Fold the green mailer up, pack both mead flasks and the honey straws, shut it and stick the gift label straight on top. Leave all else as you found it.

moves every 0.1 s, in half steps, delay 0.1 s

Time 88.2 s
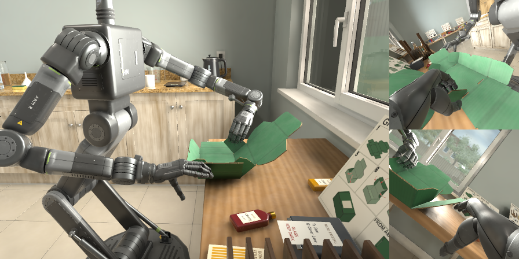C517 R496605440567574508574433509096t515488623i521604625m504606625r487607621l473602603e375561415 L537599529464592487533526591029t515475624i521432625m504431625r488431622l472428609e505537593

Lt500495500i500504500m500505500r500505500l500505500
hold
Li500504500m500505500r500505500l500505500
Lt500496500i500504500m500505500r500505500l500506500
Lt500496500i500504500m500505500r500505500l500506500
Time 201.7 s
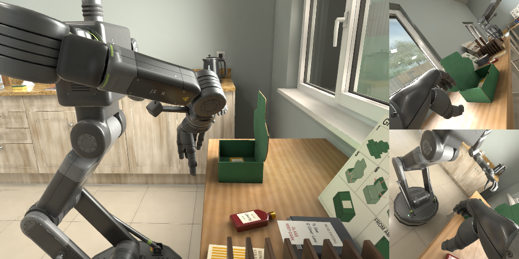C517 R492571408499600503474497596081t515498625i521595626m504595626r488596622l472596606e439499350 L521578547535574443461567564051t515486625i521420625m504420625r488420622l473418609e423553604

R579542492
R600554490
R602554489e592516540
R600554490e595524548
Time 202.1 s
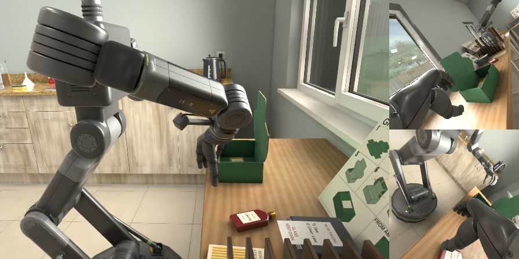C517 R510581406499600503474496596081t515498625i521595626m504595626r488596622l472596606e457502357 L521578547535574443461567564051t515486625i521420625m504420625r488420622l473418609e423553604

R597554490e585532553
R593554489e579544559
R585554489e572548563
R558560494
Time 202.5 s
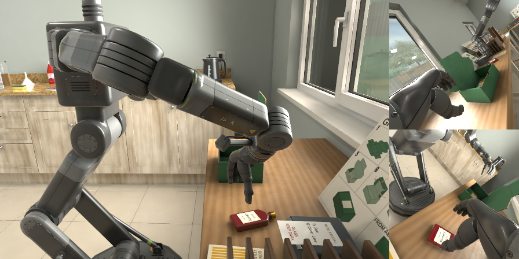C517 R528591405499600504474496596081t515498625i521595626m504595626r488596622l472596606e470508366 L521578547535574443461567564051t515486625i521420625m504420625r488420622l473418609e423553604

R528562496
R508542497e508538518
hold
hold
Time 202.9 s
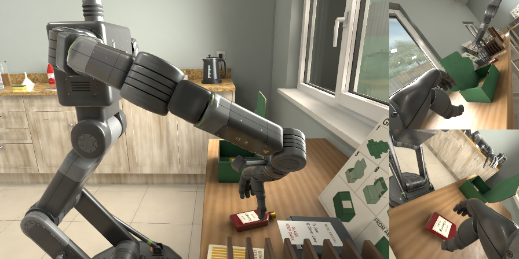C517 R534601405499600503474496596081t515498625i521595626m504595626r488596622l472596606e478517375 L522578547535574443461567564051t515486625i521420625m504420625r488420622l473418609e423553604

hold
hold
R497516494t500503500i500496500m500496500r500496500l500496502
R495532490500498500500
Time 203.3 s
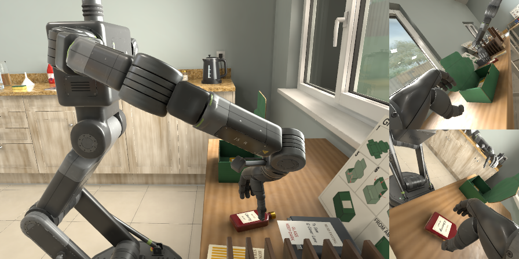C517 R533601404499600503474497596081t515498625i521595626m504595626r488595622l472596606e478518375 L521578547535574443461567564051t515486625i521420625m504420625r488420622l473418609e423553604

R496536493t500503500i500496500m500496500
R499528499t500503500i500496500m500495500r500496500l500496501
R499526499
R499524501t500503500
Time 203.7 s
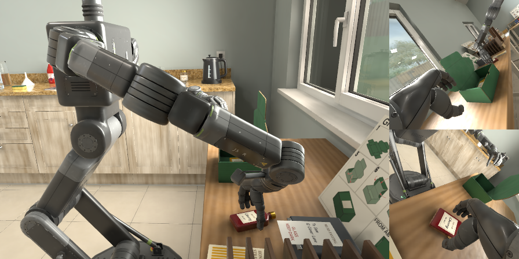C517 R533609403499600503473497596072t515503625i521589626m504589626r488590622l472591609e478522377 L522578547535574443461567564051t515486625i521420625m504420625r488420622l473418609e423553604

R499514499t500503500i500499500
R499504499t500501500i500499500
Rt500509500i500494500m500497499
Rt500499500i501500500m500500499
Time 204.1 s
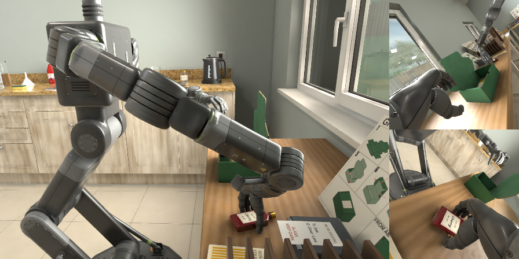C517 R533611403499600503473497596067t515505625i521588626m504587626r488589622l472590609e479525379 L522578547535574443461567564051t515486625i521420625m504420625r488420622l473418609e423553604

Rt500507500i500496500m500498500
R500498500t500501500i500497500m500495501r500495500l500493501
Rt500507500m500491501r500490500
Rt500502500i500495500m500495500r500489500
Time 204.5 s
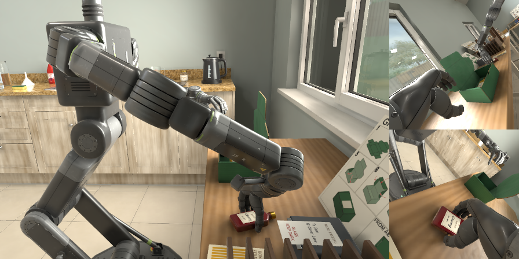C517 R533611403499600503473497596058t515510625i521583626m504583626r488586622l472586609e479525379 L521578547535574443461567564051t515486625i521420625m504420625r488420622l473418609e423553604

Rt500502500i500495500m500499500r500495500l500496500
Rt500497499i500495500l500497500
Rt500503499i500499499m500498499l500495500
Rt500512499i500496500m500496499r500498499
Rt501521498i500493499m500494499r500497499
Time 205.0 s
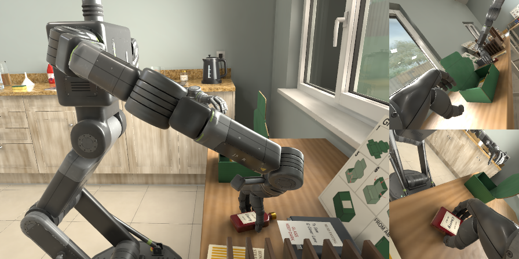C517 R533611403499600503473497596054t515510624i521579625m504580625r488579622l472579610e479525379 L521578547535574443461567564051t515486625i521420625m504420625r488420622l473418609e423553604

Ri500491499m500494499
Rt501521497i500488499m500491499l500498500
R500492500l500497500
R500482500
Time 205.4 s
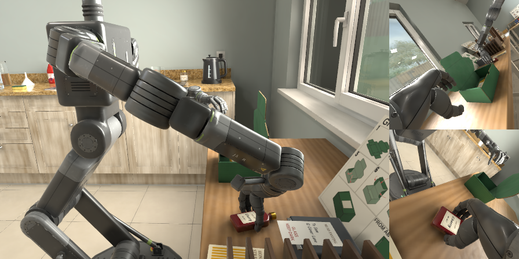C517 R533611403499600503473497596051t516513625i521579626m504579625r488579621l472576610e479525379 L522578547535574443461567564051t515486625i521420625m504420625r488420622l473418609e423553604

R499464499r500497500
R499444499e492460476
R499430499e492452473
R500424500e487454473
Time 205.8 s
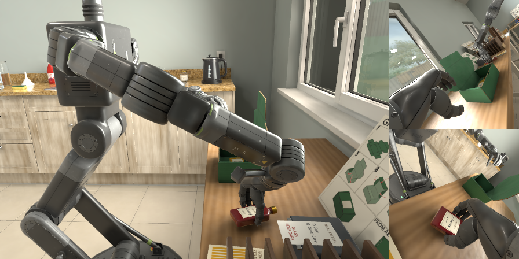C517 R533605403499600503473497596051t516513625i521578626m504578626r488578622l472575610e478520376 L522578547535574443461567564051t515486625i521420625m504420625r488420622l473418609e423553604

R497442500e491470480
R500466500e497484492
Re499494499
R500498500
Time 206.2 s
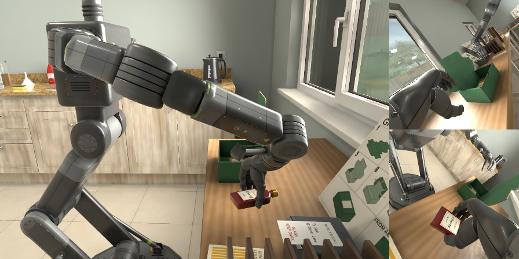C517 R533594403499600503473497596051t516513625i521578626m504578626r488578622l472575610e476513372 L521578547535574443461567564051t515486625i521420625m504420625r488420622l473418609e423553604

Rt499521496
hold
hold
R486478517500516500500
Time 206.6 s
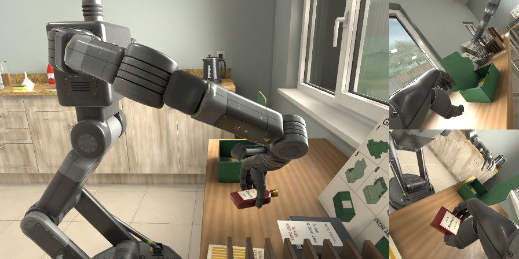C517 R533594403499600503473497596051t516513624i521578626m504578626r488578622l472575610e476513372 L522578547535574443461567564051t515486625i521420625m504420625r488420622l473418609e423553604

R473460538500532500500
R464450546500538500500
R463450545500540500500
R466452548501540499500e451462465
